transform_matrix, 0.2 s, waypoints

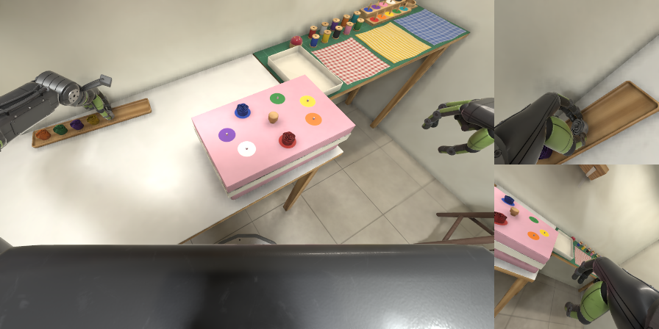R 342 -418 219, 26 1 -96, 93 25 26, 43, tips 15 18 124, 24 76 125, 6 76 125, -10 40 66, -21 39 59. L 588 503 29, 1 0 -100, -90 -44 -1, 26, tips 15 -27 124, 24 -66 125, 5 -69 125, -10 -40 59, -21 -39 54. Base. Head 0 62. Camera 85 0 570, 47 0 -88, 0 -100 0
right matrix: -0.249 0.932 0.264 0.342 0.967 0.255 0.012 -0.418 -0.057 0.258 -0.964 0.219; gripper: 0.043; thumb: 0.015 0.018 0.124; index: 0.024 0.076 0.125; middle: 0.006 0.076 0.125; ring: -0.010 0.040 0.066; little: -0.021 0.039 0.059
left matrix: 0.438 -0.899 0.007 0.588 -0.899 -0.438 0.004 0.503 0.000 -0.008 -1.000 0.029; gripper: 0.026; thumb: 0.015 -0.027 0.124; index: 0.024 -0.066 0.125; middle: 0.005 -0.069 0.125; ring: -0.010 -0.040 0.059; little: -0.021 -0.039 0.054
base: 0.000 0.000 0.000
head: -0.002 1.080

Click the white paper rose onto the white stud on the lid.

right matrix: -0.249 0.932 0.265 0.342 0.967 0.255 0.011 -0.418 -0.057 0.259 -0.964 0.219; little: -0.021 0.040 0.059
left matrix: 0.438 -0.899 0.008 0.588 -0.899 -0.438 0.003 0.503 0.000 -0.008 -1.000 0.029; gripper: 0.011; thumb: 0.018 -0.051 0.116; index: 0.022 -0.054 0.122; middle: 0.006 -0.056 0.121; ring: -0.010 -0.042 0.057; little: -0.021 -0.040 0.051
